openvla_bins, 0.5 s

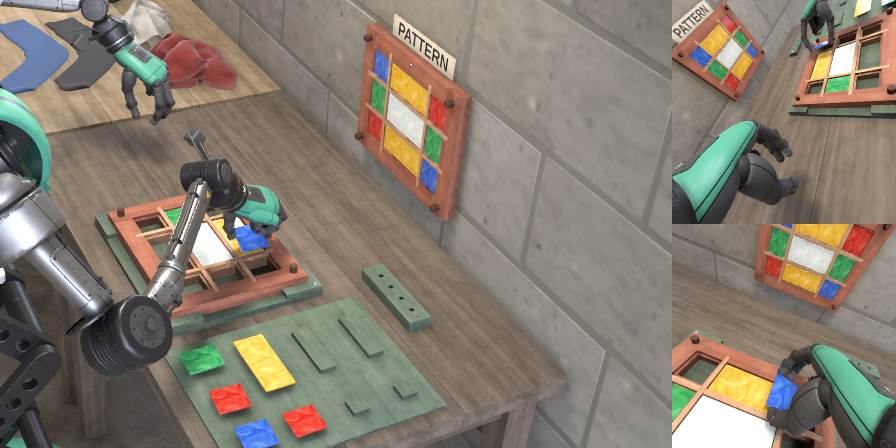R -150 10 1889, -19 60 77, 90 -21 39, 46, tips 15 16 124, 24 77 125, 7 77 125, -10 43 57, -22 42 52. L -366 -212 2107, -7 82 57, -95 -22 20, 26, tips 15 -26 125, 24 -67 126, 7 -67 125, -10 -40 66, -22 -39 59. Base. Camera 1159, 7 -82 -57

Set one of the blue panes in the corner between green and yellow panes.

88 82 191 144 120 133 84 128 124 129 128 130 128 128 130 129 128 127 130 128 126 131 128 128 128 128 128 128 70 128 128 128 128 128 128 128 128 128 128 128 128 128 128 128 128 128 128
